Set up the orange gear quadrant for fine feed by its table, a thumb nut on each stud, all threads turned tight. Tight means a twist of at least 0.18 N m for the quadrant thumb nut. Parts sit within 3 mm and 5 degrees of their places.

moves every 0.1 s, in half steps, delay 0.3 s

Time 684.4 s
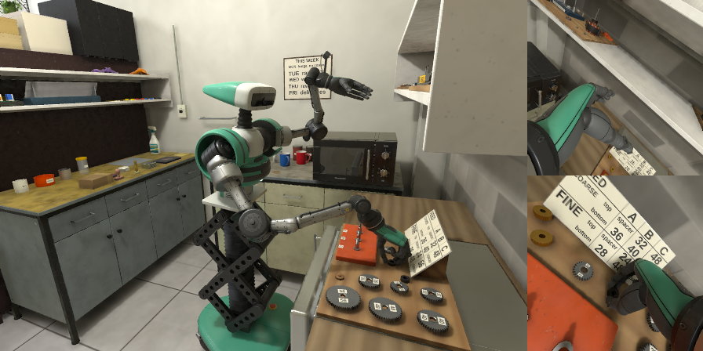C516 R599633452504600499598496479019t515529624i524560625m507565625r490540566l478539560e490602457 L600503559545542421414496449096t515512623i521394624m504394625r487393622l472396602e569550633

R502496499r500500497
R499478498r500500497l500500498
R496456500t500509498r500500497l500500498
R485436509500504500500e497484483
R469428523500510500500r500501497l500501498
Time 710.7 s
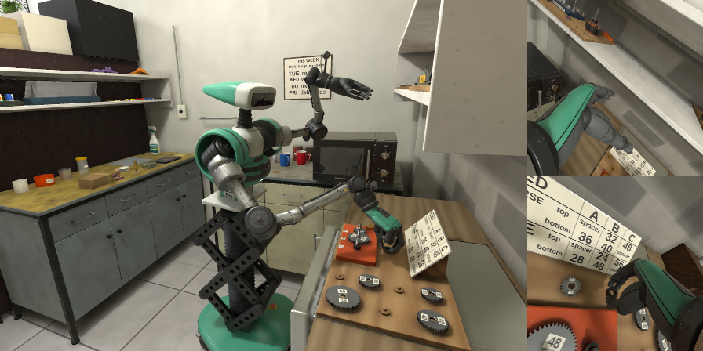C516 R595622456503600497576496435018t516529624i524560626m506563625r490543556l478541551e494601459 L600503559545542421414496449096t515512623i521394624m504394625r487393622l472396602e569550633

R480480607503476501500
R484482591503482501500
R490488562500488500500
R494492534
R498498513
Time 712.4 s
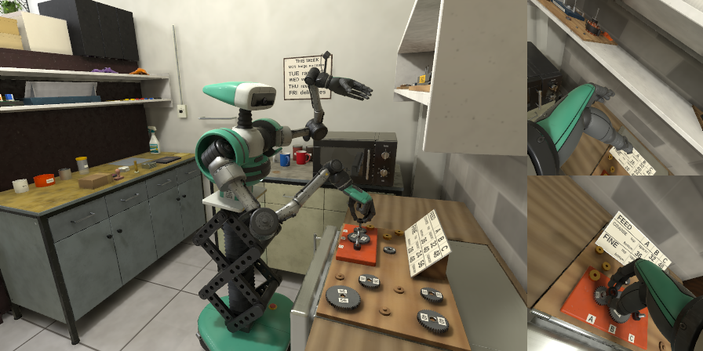C516 R588617496503600499593497463018t516529624i524560626m506563625r490543556l478541551e497605467 L600503559545542421414496449096t515512623i521394624m504394625r487393622l472396602e569550633

R500524500
R498524501
hold
R499506498
hold
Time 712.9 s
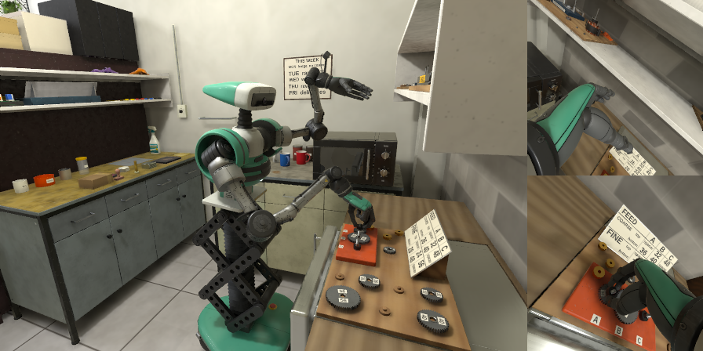C516 R588624496503600499593497463018t516530624i524560626m506563625r490543556l478541551e494607467 L600503559545542421414496449096t515512623i521394624m504394625r487393622l472396602e569550633

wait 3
Rt500508499m500496499
R499500498t500503500i500498500m500499500
Rt500499500i500501500m500501500
Ri500501500m500501500
Rt500498500i500502500m500502500
R499496498t500501500i500499500m500499500
R497478499t500498500i500502500m500502500
R499460498t500492500i500512499m500508500r500499502l500499501
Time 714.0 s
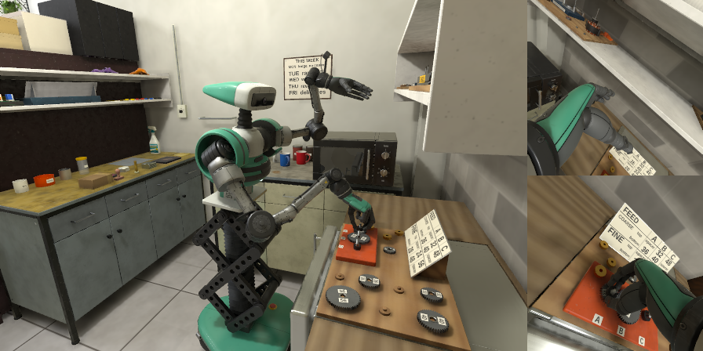C516 R588625496503600499593497462020t516528624i525562626m506564625r490543556l478541551e493608467 L600503559545542421414496449096t515512623i521394624m504394625r487393622l472396602e569550633

R506454490502504499500t499487500i500519498m500513500r500498506l501498505
R516460476502512499500t499490500i499514499r500499504l500499504
R532476456500530500500i499505500r500497504l501498504
R541490441500546500500t500499500r500498504l500499504
R545496434500558500500e542474517
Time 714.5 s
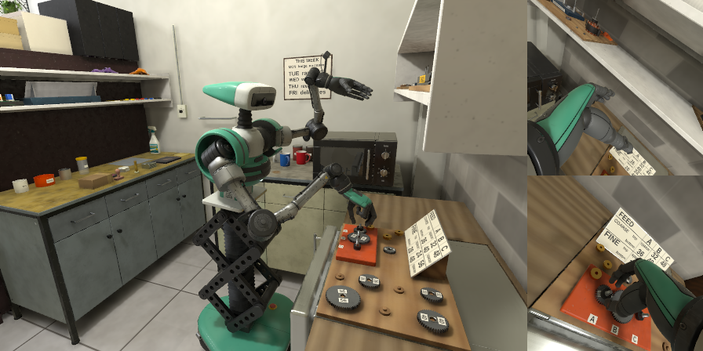C516 R588619495503600499592497462037t516521625i525573625m506572626r490542558l478540552e496606467 L600503559545541421414496449096t515512623i521394624m504394625r487393622l472396602e569550633

R544498437500562500500l500501503e548462511
R540506439498564501500r500500502l501500502e550454510
R539514440498562501500l501500501
R530528452498552501500r500501501
R519542470499542498500r500501501
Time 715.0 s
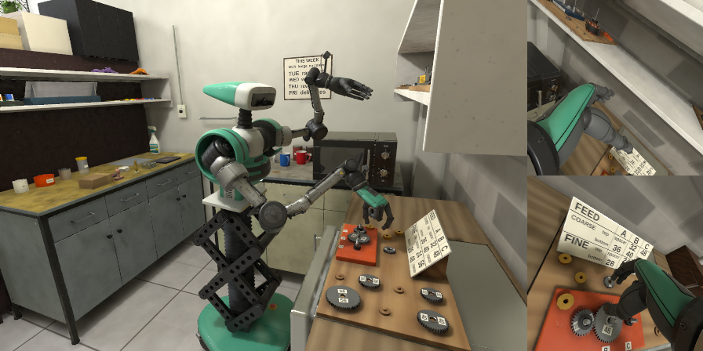C516 R598616481502600499569498428047t515516625i524578625m506578626r490539564l478539558e506600470 L600503559545542421414496449096t515512623i521394624m504394625r487393622l472396602e569550633

R510538485499528498500
R504524495499514498500
R502510499
hold
hold
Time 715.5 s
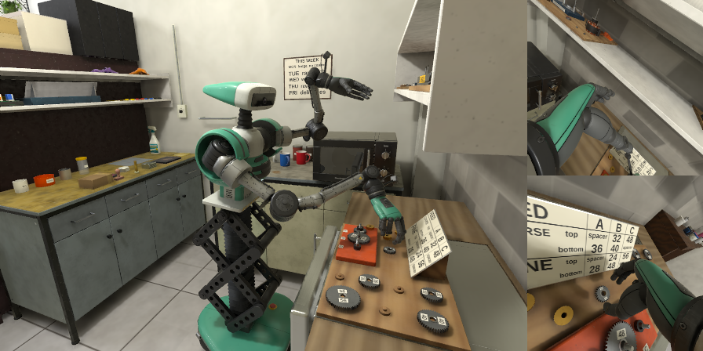C516 R605623471500600498533498406047t515516625i524578625m506578626r490540566l479539560e514594476 L600503559545542421414496449096t515512623i521394624m504394625r487393622l472396602e569550633

hold
hold
R499520498
R501540497
R501544497
R500534500t500503500i500497500m500497500
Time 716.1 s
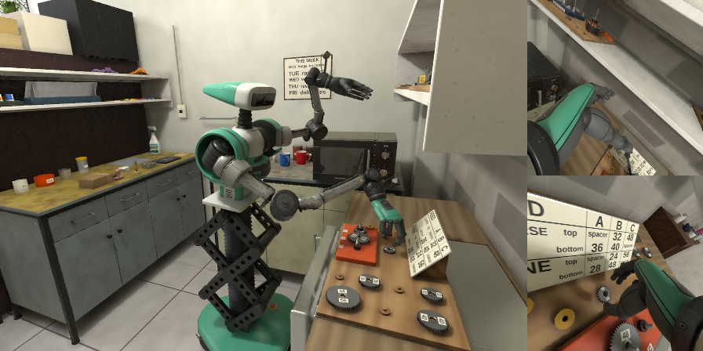C516 R605625470501600498531498405047t515516625i524578625m506578626r490540566l479539560e514594477 L600503559545542421414496449096t515512623i521394624m504394625r487393622l472396602e569550633

R500520500t500505500i500495500m500495500
Rt500505500i500495500m500495500
Rt500505500i500495500m500494500
Rt500505500i500495500m500494500
Rt500506500i500495500m500494500
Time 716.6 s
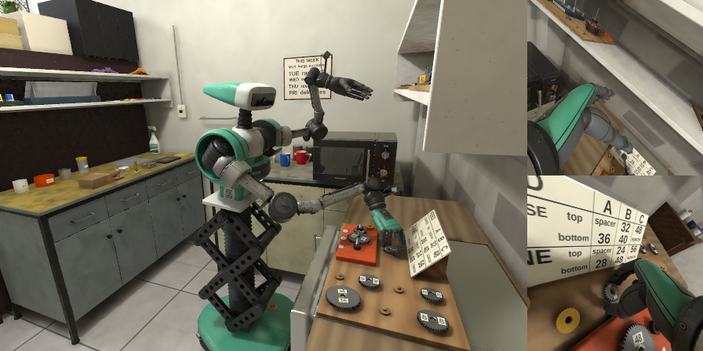C516 R605633470501600498531498405042t515517625i524574625m506574626r490540566l479539560e513596478 L600503559545541421414496449096t515512623i521394624m504394625r487393622l472396602e569550633

R499504498t500507500i500495500m500494500
Rt501508499i500495500m500494499
R499504498498502501500t501504499i500495500m500499499
Rt501505499i500499500m500498499
Rt501510498i499498499m500496499r500500499
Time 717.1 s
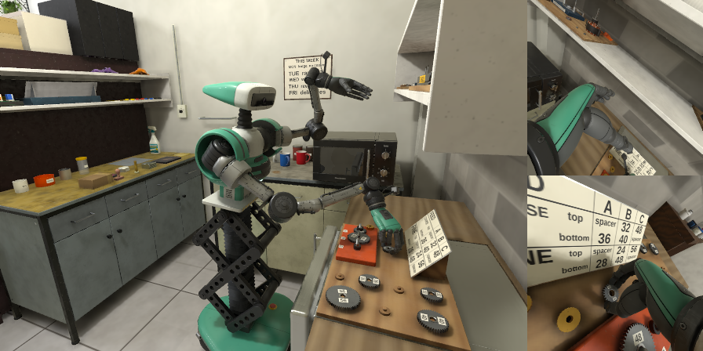C516 R605633470501600498532498405033t514519625i524567625m506567626r490540566l479539560e513596478 L600503559545541421414496449096t515512623i521394624m504394625r487393622l472396602e569550633

Rt501516497i499496498m500494498r500500497l500500498
Rt501519496i499494498m500493497l501500497
R501500497m500493498r500500497
R501482497r500500497l501501497
R499458498500496500500t501517497r500500497
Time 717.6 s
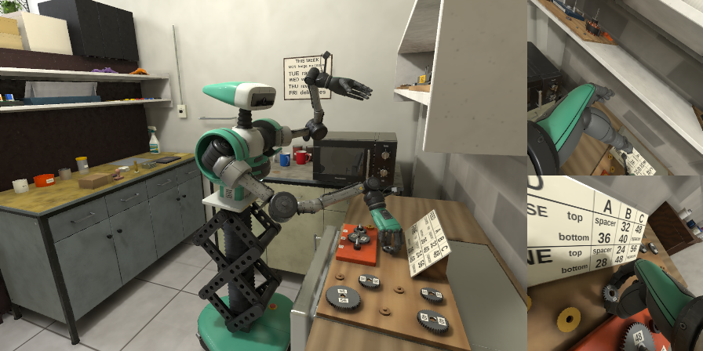C516 R605633470500600498531498405031t515520625i524565625m506565625r490540564l479539558e513596478 L600503559545541421414496449096t515512623i521394624m504394625r487393622l472396602e569550633

R493436504500478500500m499492497r500500497l500500498
R485428509500460500500r500500497l500500498e477498453
R468436517500444500500
R456450524500434500500r500501498l500501498
R446470530501430502500
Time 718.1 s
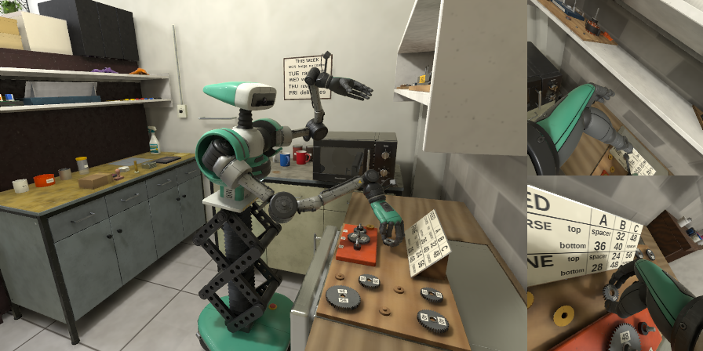C516 R604624471501600498540498408030t514521624i524566625m506566626r490540560l479539555e513595476 L600503559545542421414496449096t515512623i521394624m504394625r487393622l472396602e569550633

R440482533501432502500
R436492533501436502500r499501499l500501499
R436496533500444500500
R453498526503462501500
R472498516503480501500t501515497r500501499l500501499
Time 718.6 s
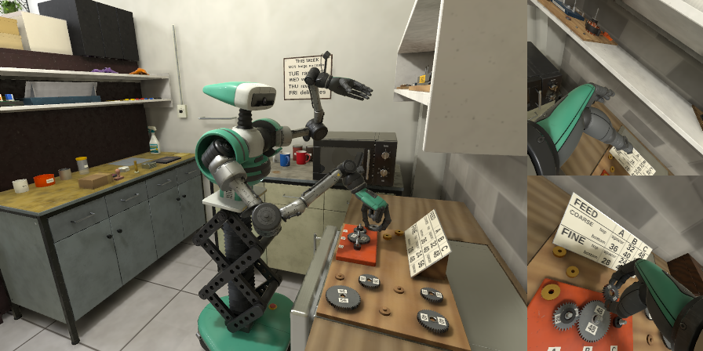C516 R593615477502600498580497441030t514521625i524566625m506566626r490541558l479540552e499600462 L600503559545541421414496449096t515512623i521394624m504394625r487393622l472396602e569550633

R488498507
hold
hold
R500500500
hold
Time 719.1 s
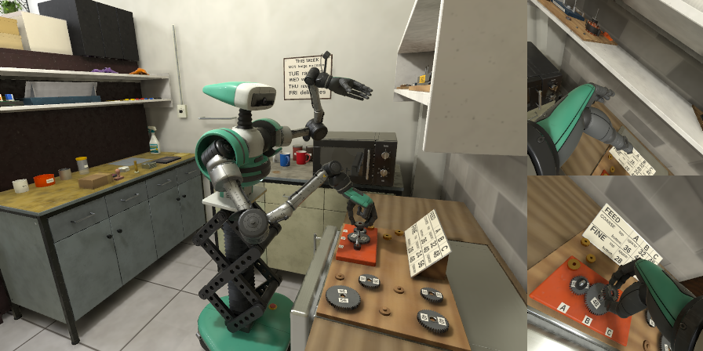C516 R583614482502600499594497467030t514521625i524566625m506566626r490542556l478542551e489602456 L600503559545542421414496449096t515512623i521394624m504394625r487393622l472396602e569550633

hold
R500512500500492500500e490496492
R497524499500486500500
R496530498500490500500
R497528499
R500526500
R500526500
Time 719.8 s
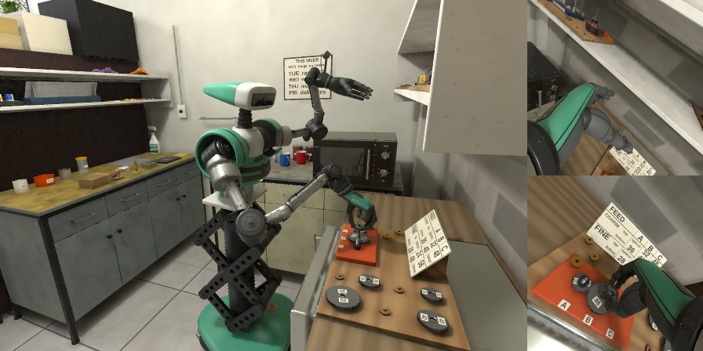C516 R583616482502600499596498471030t514521625i524566625m506566626r490542556l478542551e487602455 L600503559545541421414496449096t515512623i521394624m504394625r487393622l472396602e569550633

R500524500
R500522500
R500514500
hold
hold
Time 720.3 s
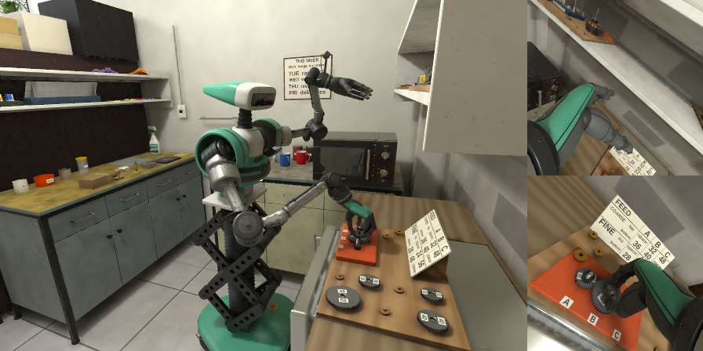C516 R583624482502600499596498473030t514521625i524566625m506566626r490542556l478542551e484604455 L600503559545542421414496449096t515512623i521394624m504394625r487393622l472396602e569550633

hold
R500502500t500508499i499497500m500496499
Rt500501500i500500501m500499500
Rt500499500i500501500m500501500
Rt500499500i500502500m500502500
Rt500498500i500502499m500502500
R500498500t500501500i500500499m500499500
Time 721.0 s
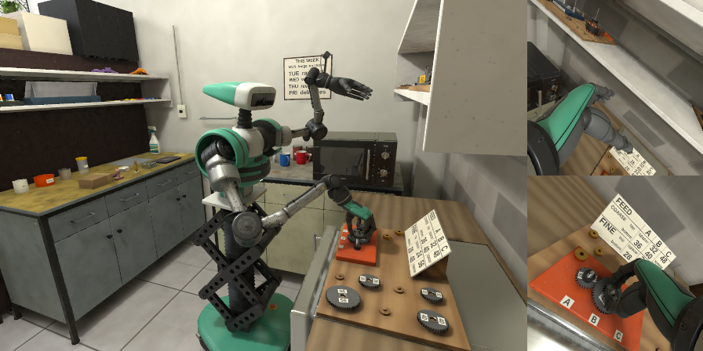C516 R583625482503600499596497473031t514520625i524566626m506566626r490542556l478542551e484604455 L600503559545541421414496449096t515512623i521394624m504394625r487393622l472396602e569550633

R498480501t500495500i500506500m500506500r500500501l500500501
R496460498t500489499i500512500m500513499r500500503l501498503
R492454486t501486499i500517500m500518499r500499503l501497504
R483464468t501485500i500518500m500519500r500498507l500499503
R472484440t500484500i500518500m500518500r500499505l500499502
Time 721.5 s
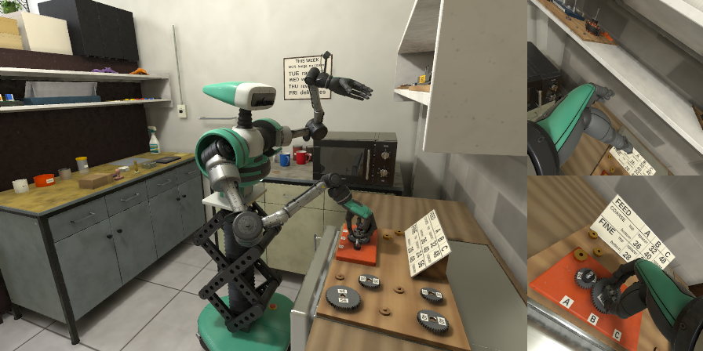C516 R583622482502600499596498473039t514517625i524571625m506570626r490542557l478542551e484604455 L600503559545542421414496449096t515512623i521394624m504394625r487393622l472396602e569550633

R458500413501502502500t500484499i500517500m500517500r500500504l500500502
R451510397501504502500t500490499r500500502
R449510391501506502500t500496500r500500502l500500502
R449512391501506502500
R449512391499506503500r500500501l500500502e424466466
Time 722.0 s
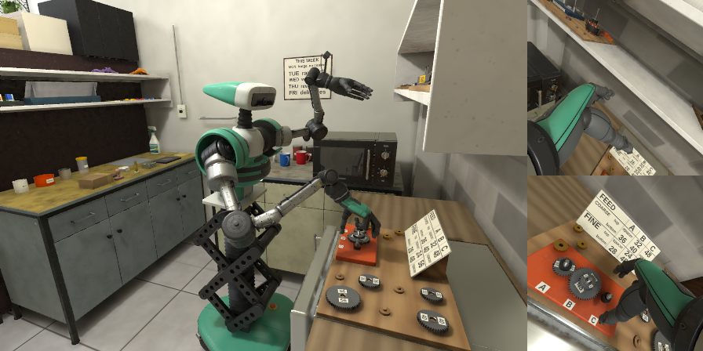C516 R577617470502600499596498472088t515495624i524597626m506597625r490540564l478540556e478601449 L600503559545541421414496449096t515512623i521394624m504394625r487393622l472396602e569550633

R447512392498506501500
R448510389500506500500
R448510389501506502500l501500501
R448510393
R456508405501504502500
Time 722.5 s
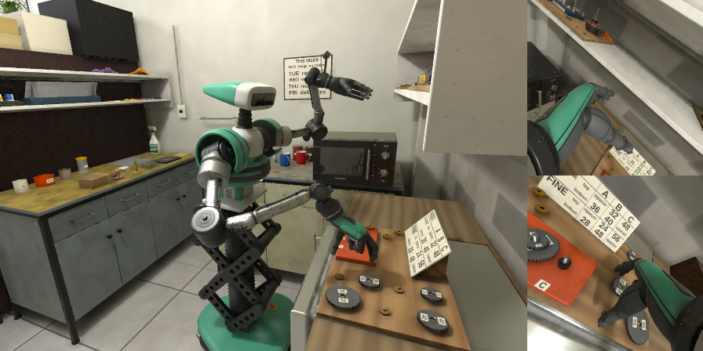C516 R564620441501600499594499467096t515491624i524602625m506602625r490540566l478540558e458593440 L600503559545541421414496449096t515512623i521394624m504394625r487393622l472396602e569550633

R463506422
R476504447
R485504471498502501500
R494500490
R498500497
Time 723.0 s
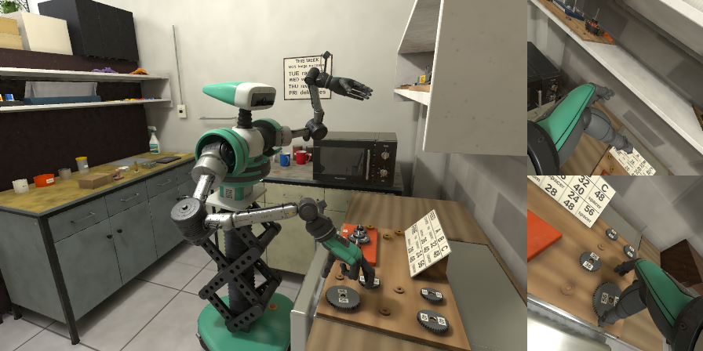C516 R551623414500600501593500464096t515491624i524602625m506602625r490540566l479540559e446585437 L600503559545542421414496449096t515512623i521394624m504394625r487393622l472396602e569550633

hold
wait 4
R501500502
hold
hold
hold
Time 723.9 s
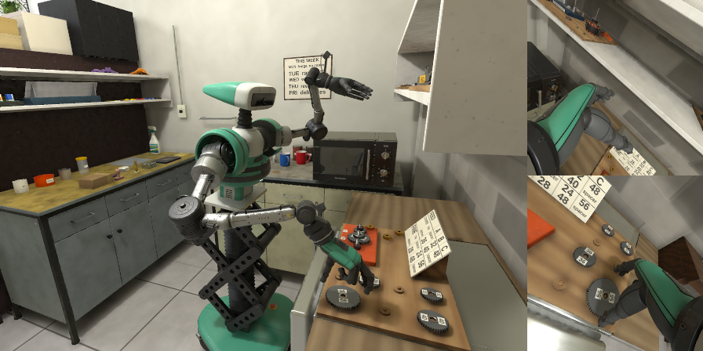C516 R550623411500600500593500463096t515491624i524602625m506602625r490540566l479540559e445584436 L600503559545542421414496449096t515512623i521394624m504394625r487393622l472396602e569550633

R496520500
R490540499501500497500
R493544500
R497532499t500504500i500497500m500497500
R500520500t500506500i500494500m500495500
Rt500506500m500495500
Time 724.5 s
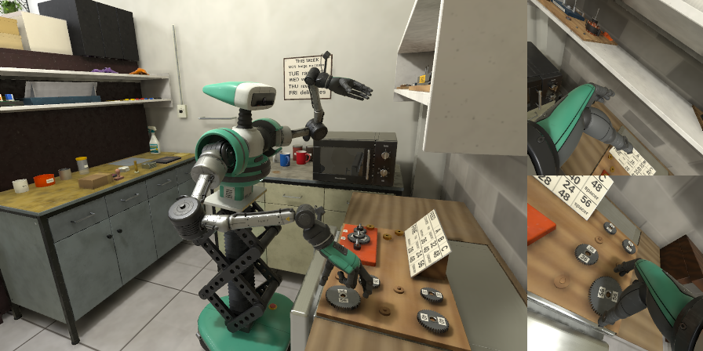C516 R549627412500600500593500463096t515491624i524602625m506602625r490540566l479540559e444585437 L600503559545542421414496449096t515512623i521394624m504394625r487393622l472396602e569550633

Rt500505500i500495500m500495500
Rt500506500i500495500m500495500
Rt500506500i500499500m500495500
Rt500510501i499496501
Rt501528500i499487501m500488499r500500498l500500498
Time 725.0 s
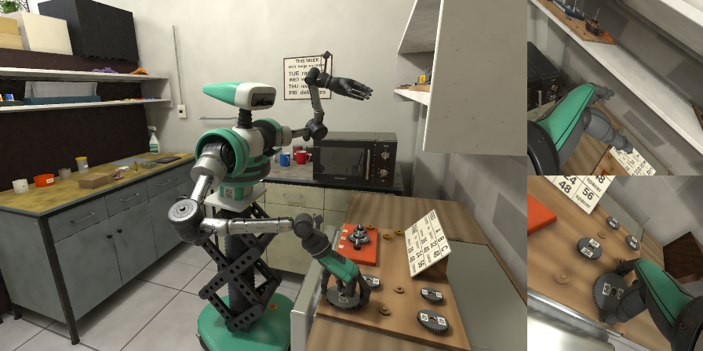C516 R549632411501600500593499463083t515498624i524596625m506596625r490540566l479540559e443586438 L600503559545542421414496449096t515512623i521394624m504394625r487393622l472396602e569550633

Rt502544495i498478500m500480498r500500497
Rt503547493i498476500m500477497l501500497
Rt503548492i498475499m500475497r500500497
Rr500500497l501500498
Rl500500498
R500496500t502547492r500500497l500500498
R498480501
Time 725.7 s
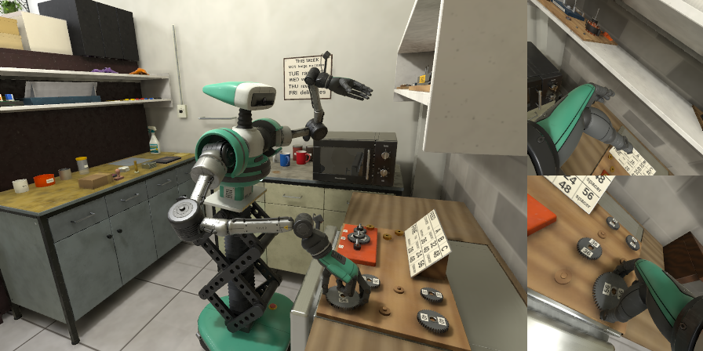C516 R549632411501600500593499463078t515501625i524594625m505595625r490540563l479540556e443586438 L600503559545542421414496449096t515512623i521394624m504394625r487393622l472396602e569550633

R499458503r500501497l500501498
R505442513
R514438527
R526454556r499501498l500501498
R539472582500502500500
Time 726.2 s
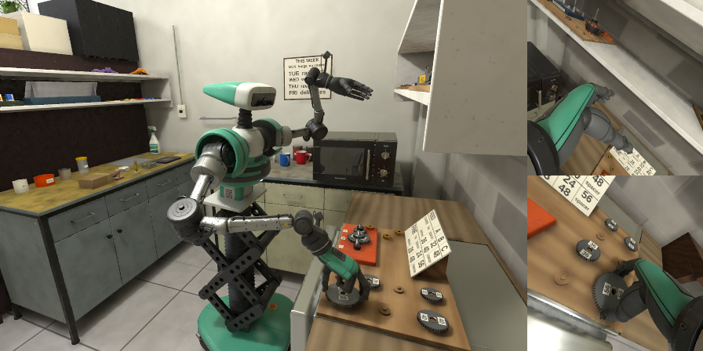C516 R549628411501600500593500463078t515501625i524594625m505595625r490540559l479540553e443585437 L600503559545542421414496449096t515512623i521394624m504394625r487393622l472396602e569550633

R547486600
R551486605500502500500r500502499
R553488608500502500500
R553486608500502500500
R553486608500502500500
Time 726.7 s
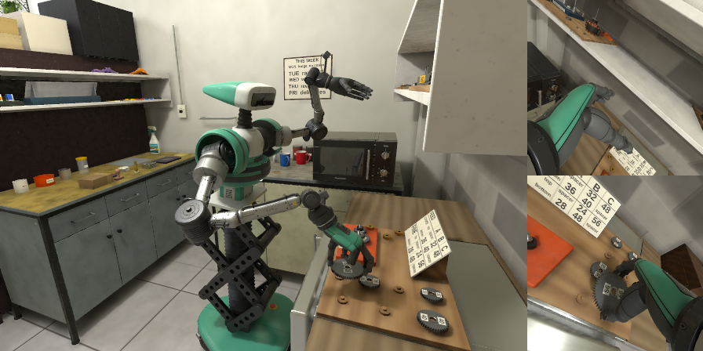C516 R555619425501600500592499462078t515501625i524593625m505595625r490541556l478541551e450588437 L600503559545542421414496449096t515512623i521394624m504394625r487393622l472396602e569550633

R551486605500502500500
R544490595
R537490578
R523492551
R512494528
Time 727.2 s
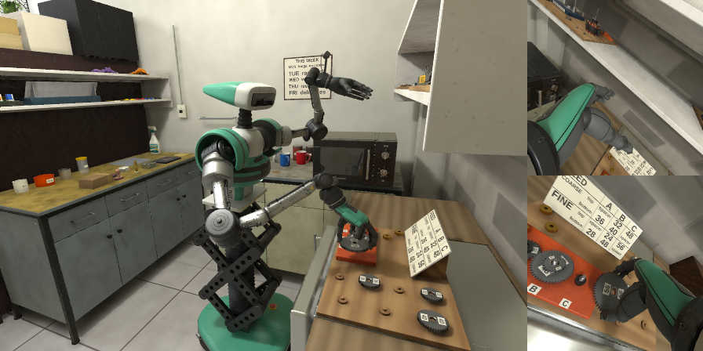C516 R569616453500600500592500460078t515501625i524593625m505595625r490543556l478542551e470597444 L600503559545542421414496449096t515512623i521394624m504394625r487393622l472396602e569550633

R503498510
hold
R500498500
hold
hold
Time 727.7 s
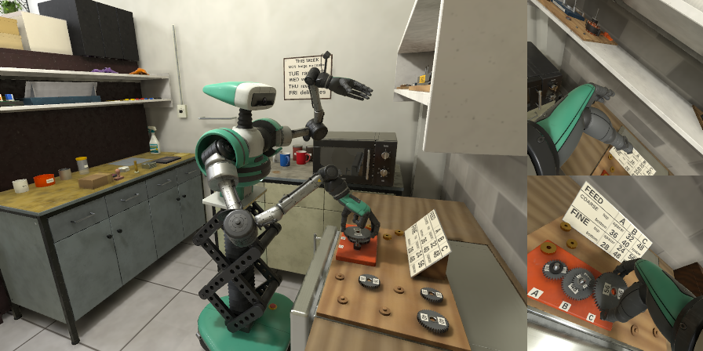C516 R576615468500600500592500460078t515501625i524593625m505595625r490543556l478542551e479600449 L600503559545542421414496449096t515512623i521394624m504394625r487393622l472396602e569550633

R500508500
R503520501
R501526502
R501524502
R500522500
R500524500
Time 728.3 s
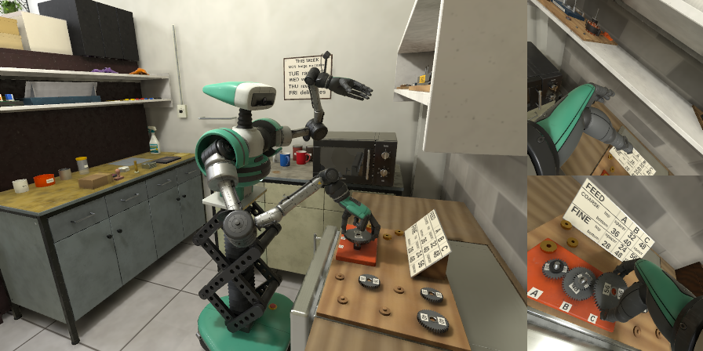C516 R576617468500600500592500460078t515501625i524593625m505595625r490543556l478542551e479600449 L600503559545542421414496449096t515512623i521394624m504394625r487393622l472396602e569550633

R498524501
R498520501
R499512498
hold
hold
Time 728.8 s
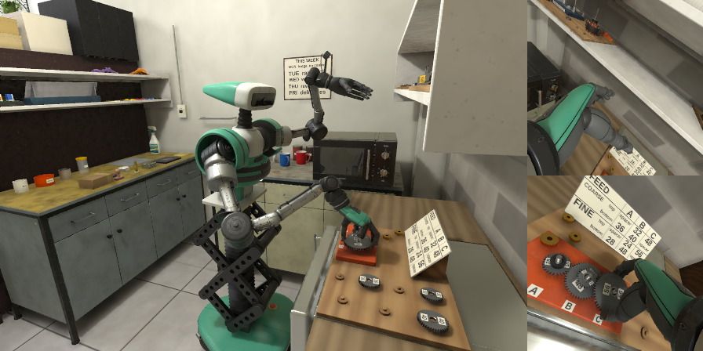C516 R576624468500600500592500460078t515501625i524593625m505595625r490543556l478542551e477602450 L600503559545542421414496449096t515512623i521394624m504394625r487393622l472396602e569550633

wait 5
R500502500t501532498i498484501m501484499
R500500500t500508500i500496500m500496500
Rt500499500i500501500m500501500
Rt500499500i500501500m500501500
Rt500499500i500502500m500502500
R500496500t500499500i500502500m500502500
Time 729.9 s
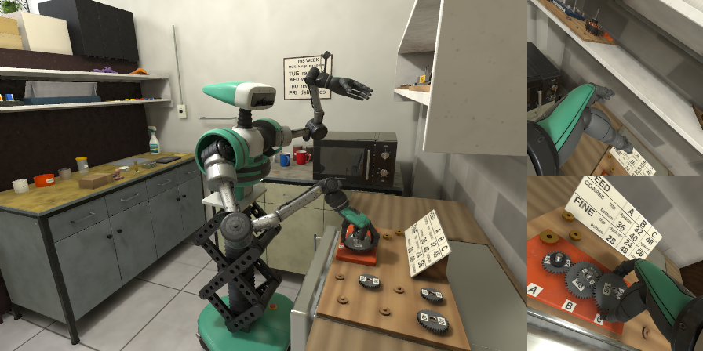C516 R576625468500600500592500460079t515500624i524594625m506595625r490543556l478542551e476603450 L600503559545541421414496449096t515512623i521394624m504394625r487393622l472396602e569550633

R500478500t500494500i500506500m500506500r500499502l500499501
R502458503t500502500i499498500m501497500r500497511l501498509
R509456515t500511500i499489500m501490500l501498509
R522466533m501488500r500499507
R542484559t500511500i500489500m500488500
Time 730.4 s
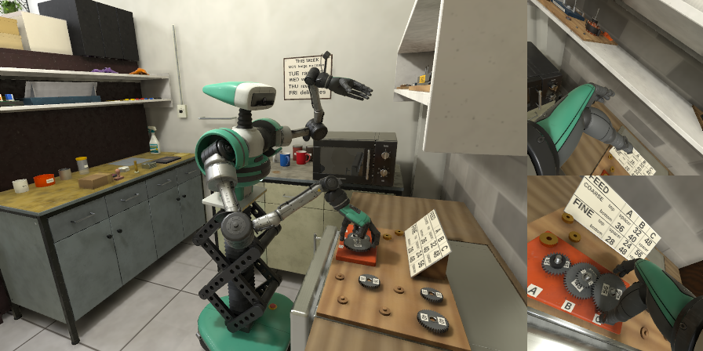C516 R576623468501600500592500460091t515494624i525600625m506600625r490542557l478541551e477602450 L600503559545542421414496449096t515512623i521394624m504394625r487393622l472396602e569550633

R558500582498498501500t500512500i500488500m500488500e574500542
R567508597t500512500i500488500m500488500e580498553
R570510598500498500500t500510500i500489500m500488500
R563508591t500502500i500495500m500495500
R552506576499498498500t500502500i500496500m500496500
